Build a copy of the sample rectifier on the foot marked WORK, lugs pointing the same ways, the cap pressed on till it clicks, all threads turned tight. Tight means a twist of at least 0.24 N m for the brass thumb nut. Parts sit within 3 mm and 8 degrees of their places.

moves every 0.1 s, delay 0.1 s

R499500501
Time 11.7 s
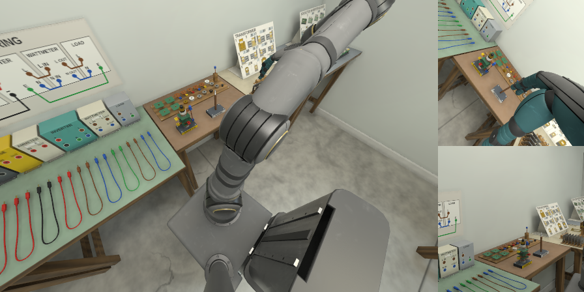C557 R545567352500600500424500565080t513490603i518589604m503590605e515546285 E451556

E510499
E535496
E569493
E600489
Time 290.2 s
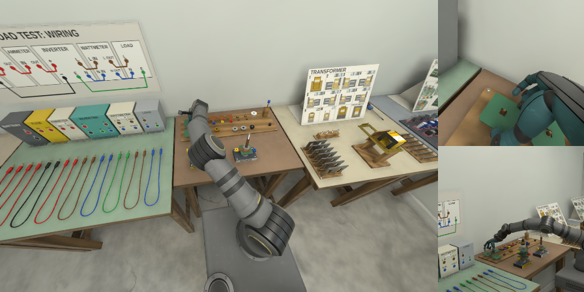C552 R455647411461592498494500600039t513504597i513575598m505537563e491586311 E490552

hold
hold
hold
hold
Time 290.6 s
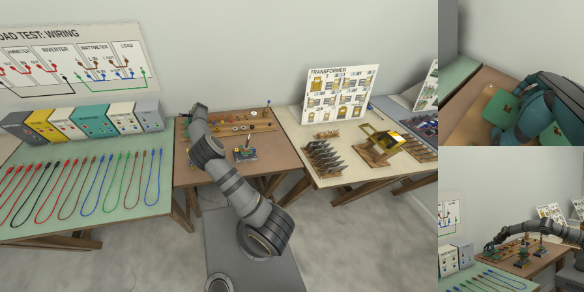C551 R456644415461592497493500600039t513504597i513575598m505537563e493581316 E490552

hold
hold
R500499500
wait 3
Rt500502497i500497497
Rt500508493i500492494
Rt500509496i500493497
Rt500502501i500498501m500500499
Rt499501503i500498502m500500497
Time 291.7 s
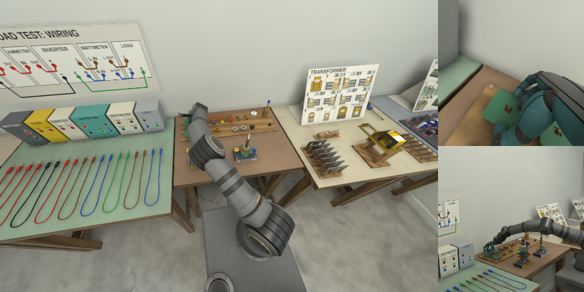C552 R455649411461592498494500600031t513509593i513570594m505537563e491586312 E490552

Rt500502502
Rt500505498i501495497m500500497
R500502500m500500497
hold
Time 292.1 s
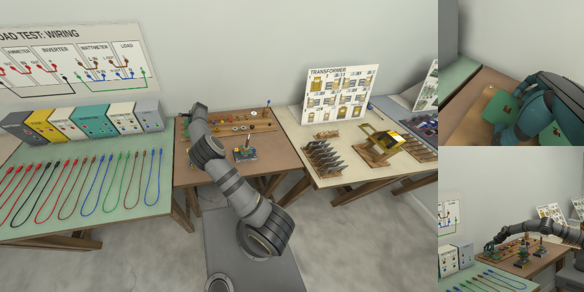C551 R456644415461592497493500600031t514509594i513569594m505537559e493581316 E490552

Rm500500497
hold
Rm500500497
hold
R500498500
R500496500t500506499m500501498
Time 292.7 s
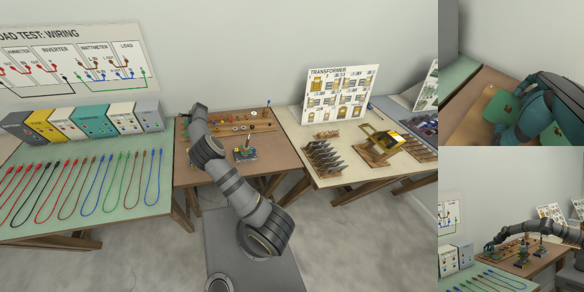C551 R456644415461592497493500600031t514509593i513569593m505537554e493581316 E490552

R500495500
R501496500
hold
hold
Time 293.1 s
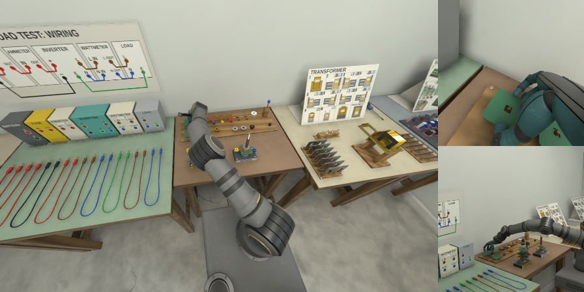C552 R455648411461592498494500600032t514509593i513570593m505538553e491586311 E490552

hold
R501496500
R502491500
R506483497
R512476494e501484490
R523470488e504473485
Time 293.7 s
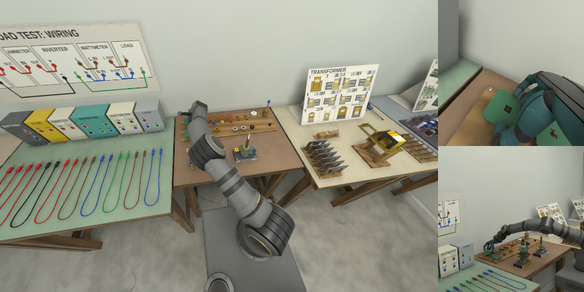C552 R455645410461592498494500600032t514509593i513570593m505538553e491583310 E490552

R533467482500499500500e508465480
R543467476500498500500
R549469471
R552470468499498500500
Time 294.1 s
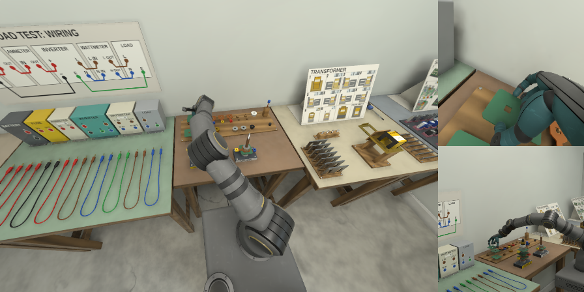C552 R466635405461592498493499600032t514509593i513570593m505538553e495570303 E490552

R554472466499498500500
R554474465
R554475464499498499500e531466470
R554475463499498499500e534469469
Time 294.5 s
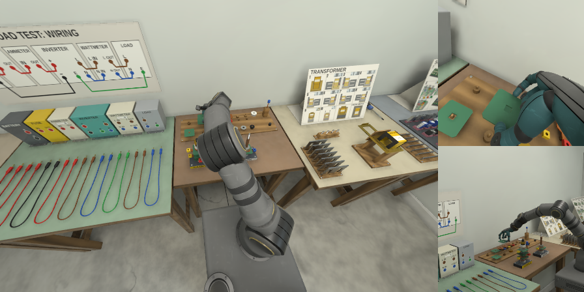C551 R484620398461592497490499600032t514509593i513570593m505538553e508551298 E490552

R554476463499498499500e538471468
R554477462500498500500e545473467
R553477462500498500500e555476464
R553479460499498500500
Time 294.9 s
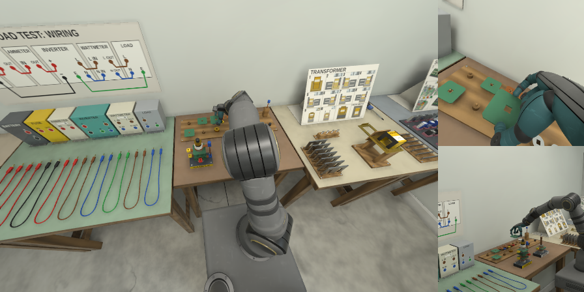C551 R502612386461592496488499599032t514509593i513570593m505538553e522542287 E490552

R552481460498498500500e594491459
R552483460499498500500
R552483461
R547484463501499499500
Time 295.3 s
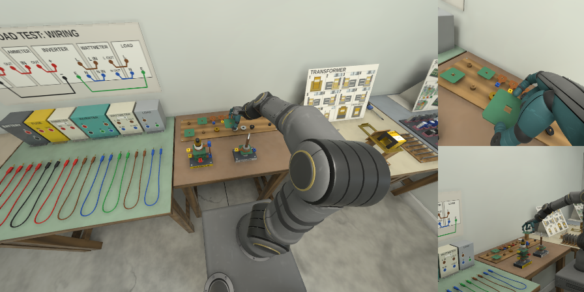C551 R518606372460592494486500599032t514509593i513570593m505538553e551541273 E490552

R541490466500499499500
R531498474
R522506481499499499500
R512507490
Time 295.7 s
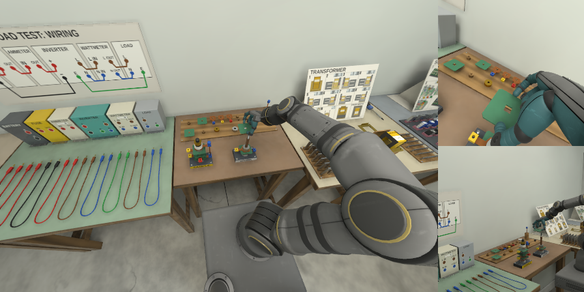C551 R531604362461592494485500599032t514509593i513570593m505538553e559544262 E490552

hold
hold
R501500500
hold
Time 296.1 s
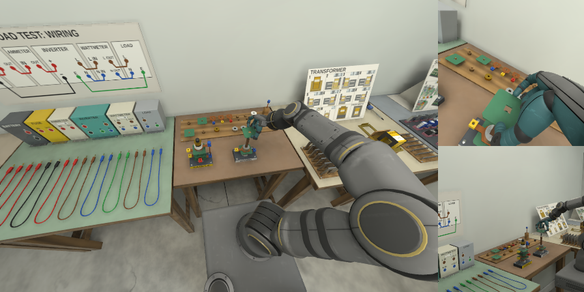C551 R533605360462592494484500599032t514509593i513570593m505538553e559544261 E490552

hold
R500502501500499500500
R500504502
R500510502
R500515501
R501518501
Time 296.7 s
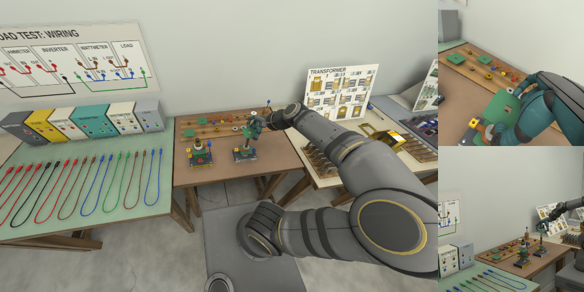C551 R533607360462592493484500599032t514509593i513570593m505538553e560544262 E490552

R501520500
R500521500
R500521500
R500522501
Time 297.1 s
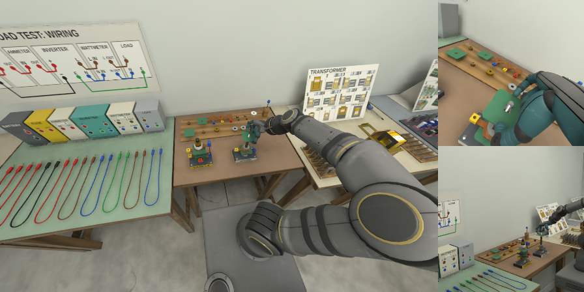C551 R533614360462592493484500599032t514509593i513570593m505538553e561545264 E490552

R500524501
R500529501i500494499
R500533500
R500531500
